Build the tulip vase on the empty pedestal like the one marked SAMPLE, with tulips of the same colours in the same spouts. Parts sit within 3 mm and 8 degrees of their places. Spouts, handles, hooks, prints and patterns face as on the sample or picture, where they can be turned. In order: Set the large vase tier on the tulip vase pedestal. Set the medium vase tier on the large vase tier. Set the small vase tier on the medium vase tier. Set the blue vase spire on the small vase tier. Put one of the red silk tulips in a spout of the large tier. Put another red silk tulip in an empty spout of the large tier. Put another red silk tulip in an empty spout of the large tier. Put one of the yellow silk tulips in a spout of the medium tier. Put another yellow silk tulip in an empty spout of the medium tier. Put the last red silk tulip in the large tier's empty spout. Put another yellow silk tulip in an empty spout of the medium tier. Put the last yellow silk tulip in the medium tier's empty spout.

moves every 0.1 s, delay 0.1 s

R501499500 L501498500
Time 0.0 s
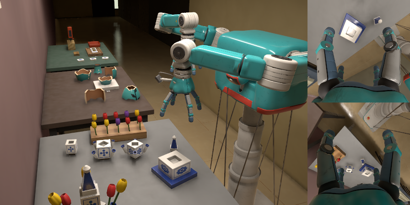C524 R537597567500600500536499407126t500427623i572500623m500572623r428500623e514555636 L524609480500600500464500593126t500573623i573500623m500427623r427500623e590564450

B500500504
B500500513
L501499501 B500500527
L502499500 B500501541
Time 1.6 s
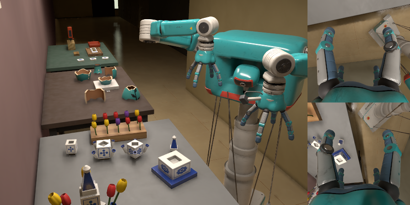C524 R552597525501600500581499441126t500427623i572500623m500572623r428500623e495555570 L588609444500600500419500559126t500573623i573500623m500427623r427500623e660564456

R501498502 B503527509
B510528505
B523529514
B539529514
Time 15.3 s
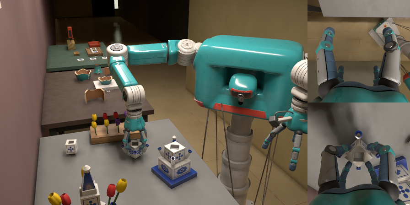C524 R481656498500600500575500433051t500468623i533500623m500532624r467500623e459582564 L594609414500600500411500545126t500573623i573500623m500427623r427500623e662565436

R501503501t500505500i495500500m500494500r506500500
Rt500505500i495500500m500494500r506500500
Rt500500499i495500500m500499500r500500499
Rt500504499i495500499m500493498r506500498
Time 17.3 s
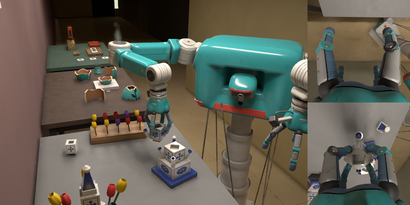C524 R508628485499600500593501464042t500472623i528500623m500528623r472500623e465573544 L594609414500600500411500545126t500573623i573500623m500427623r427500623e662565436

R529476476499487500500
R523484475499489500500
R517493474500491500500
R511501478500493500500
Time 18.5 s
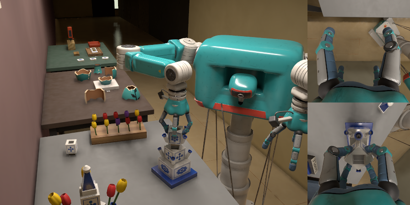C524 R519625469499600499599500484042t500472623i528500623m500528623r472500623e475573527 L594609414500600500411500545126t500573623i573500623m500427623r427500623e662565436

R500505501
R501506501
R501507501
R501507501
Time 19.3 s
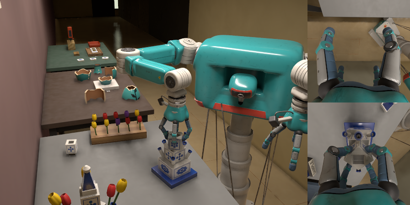C524 R519631469499600499599500483042t500472623i528500623m500528623r472500623e474576527 L594609414500600500411500545126t500573623i573500623m500427623r427500623e662565436

R500498501
R500499501t500513495i483500493m499481493r518500493
Rt500504499i494500498m500493498r506500498
R500498501t500499500i501500500m500501500r499500500
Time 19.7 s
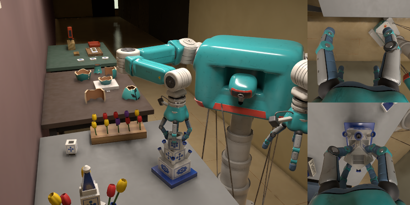C524 R519631469499600499599500484043t500472623i528500623m500528623r471500623e474576527 L594609414500600500411500545126t500573623i573500623m500427623r427500623e662565436

Rt500498500i502500500m500502500r498500500
R500497501t500497500i503500500m500503500r497500500
R501492501t500496500i504500500m500504500r496500500
R500486502t500493500i508500500m500508500r493500500
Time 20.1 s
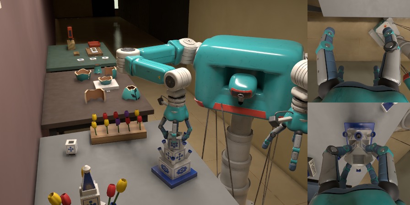C524 R519629469499600499599500483050t500468623i531500623m500531624r468500623e474576527 L594609414500600500411500545126t500573623i573500623m500427623r427500623e662565436

R494480504
R486477506500499500500e493484512
R473477511500498500500e488485520
R461480515500497500500t500499500
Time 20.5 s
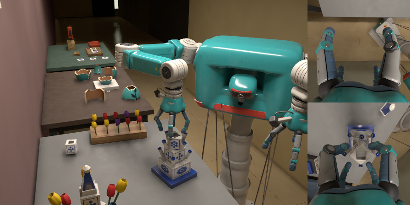C524 R513621472499600499599501485062t500462623i538500623m500538624r462500623e471570532 L594609414500600500411500545126t500573623i573500623m500427623r427500623e662565436

R453484517500497500500 L500498501
R451491518501496500500
R450497518500496500500
R450503518500497500500
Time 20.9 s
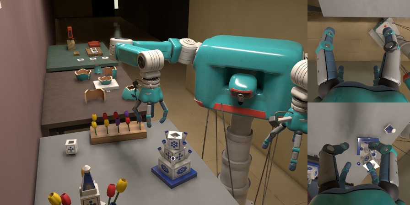C524 R492617479500600499600500490063t500462623i538500623m500538624r462500623e464569547 L594609413500600500411500545126t500573623i573500623m500427623r427500623e662565436

R450508518500497500500
R452511517500497500500
R452514517500497500500e494502524
R452516517500497500500e495503521
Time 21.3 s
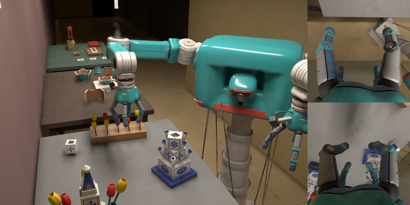C524 R470622485500600499600500495063t500462623i538500623m500538624r462500623e461570559 L594609414500600500411500545126t500573623i573500623m500427623r427500623e662565436

R453517517501497500500e497503517
R453517517500497500500e497506513
R453517516500497500500e498507512
R453516516500497501500
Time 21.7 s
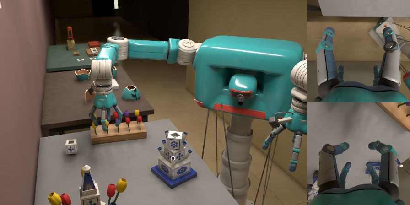C524 R450630492501600499600499499063t500462623i538500623m500538624r462500623e459572565 L594608413500600500411500545126t500573623i573500623m500427623r427500623e662564436

R454518517500497501500
R453517516500496500500
R453517517500496500500
R454518516500497500500
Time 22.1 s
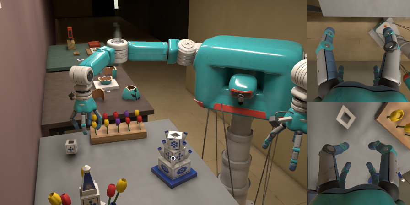C524 R429638499501600500600499504063t500462623i538500623m500538624r462500623e459577565 L594609414500600500411500545126t500573623i573500623m500427623r427500623e662565436

R459520514500498500500
R467523512500498500500
R480520507500498501500
R493516503
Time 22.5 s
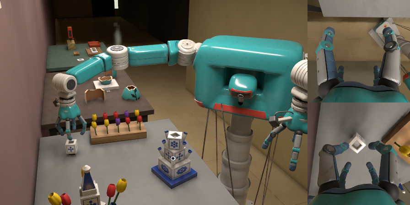C524 R415648504501600500600499507063t500462623i538500623m500538624r462500623e460583560 L594609413500600500411500545126t500573623i573500623m500427623r427500623e662565436

R499508501
hold
hold
hold
R500502501500498500500t500505500i495500500m500494500r505500500
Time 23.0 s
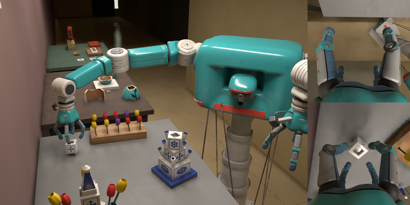C524 R414650504500600500600500508063t500462623i538500623m500538624r462500623e460585559 L594609414500600500411500545126t500573623i573500623m500427623r427500623e662565436

R499506500500497500500
R499512500t500505500i495500500m500494500r505500500
R500515500500499500500t500505500i495500500m500494500r505500500
R501515501t500505500i495500500m500494500r505500500
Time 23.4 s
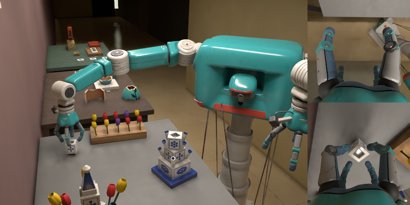C524 R414655504500600500599500511050t500468623i533500623m500532624r468500623e461588557 L594609414500600500411500545126t500573623i573500623m500427623r427500623e662565436

R500512501t500505500i495500500m500494500r505500500
R500507501t500505500i495500500m500494500r505500500
R501502500t500505500i495500500m500494500r505500500
Rt500505500i495500500m500494500r505500500
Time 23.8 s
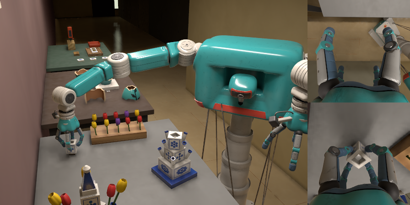C524 R414659503500600500599500511038t500474623i527500623m500525624r473500623e461590557 L594609414500600500411500545126t500573623i573500623m500427623r427500623e662565436

R500499501t500501500i495500500m500499499r506500500
R500499501t500503499i497500499m500494498r504500499
Rt500509496i489500495m500486494r511500495
Rt500514494i482500492m500479491r518500492
R500495501t500515494i480500491m500478490r520500491
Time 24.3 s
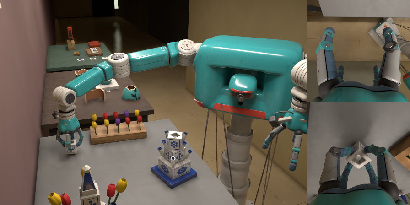C524 R414659504500600500599500511035t500475623i525500623m500524623r476500623e461590557 L594609414500600500411500545126t500573623i573500623m500427623r427500623e662565436

R501491500
R505484499499499500500
R511479497e497485511
R524475493500497500500e496481513
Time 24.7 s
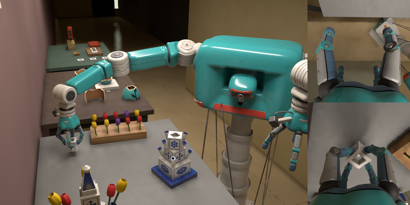C524 R416654503500600499599500512035t500475623i525500623m500524623r476500623e460586559 L594609414500600500411500545126t500573623i573500623m500427623r427500623e662565436

R537473489500495500500
R544472486500493500500
R546472486500493500500
R547472486500493500500
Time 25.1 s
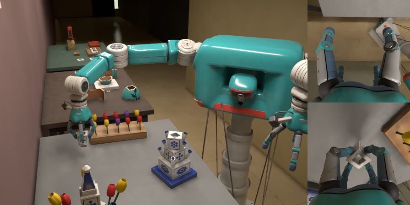C524 R433643497500600500598500521035t500475623i525500623m500524623r476500623e459579565 L594609414500600500411500545126t500573623i573500623m500427623r427500623e662565436

R547472485500494499500
R547472485500494499500
R547473485500493499500e502488491
R546473485500493500500e503487487
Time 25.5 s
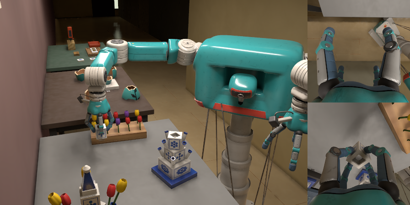C524 R453632491501600500595499530035t500475623i525500623m500524623r476500623e459574563 L594609414500600500411500545126t500573623i573500623m500427623r427500623e662565436

R546472485500493500500
R547472485500493499500
R547472485500494499500
R548475485500494499500
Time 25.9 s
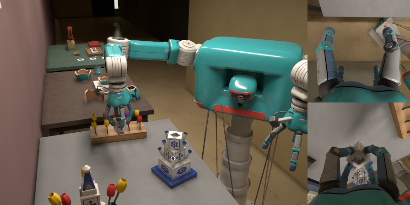C524 R473621484501600500592499539035t500476623i525500623m500524623r476500623e461570556 L594608414500600500411500545126t500573623i573500623m500427623r427500623e662565436

R548476485500493500500
R548478484500493500500
R550480484500493499500
R551485484500493499500e514493469
